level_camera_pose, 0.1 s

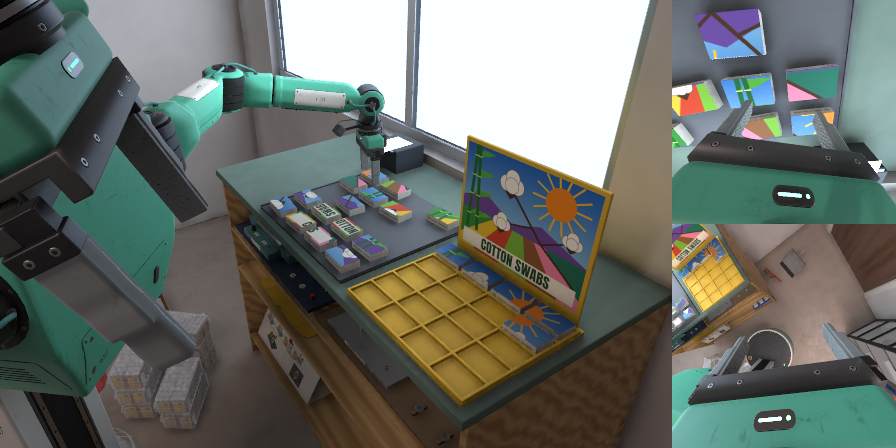R -95 153 226, 37 92 13, 16 8 -98, 110. L 68 607 1290, 0 100 0, -24 0 97, 90. Base. Camera 673, -2 51 86, 100 5 0
R476538306537592513516508402110 L517652573500600500476500597090 B500500500

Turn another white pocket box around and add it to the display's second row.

R476538306537592514515508402110 L518652584500600501457499590090
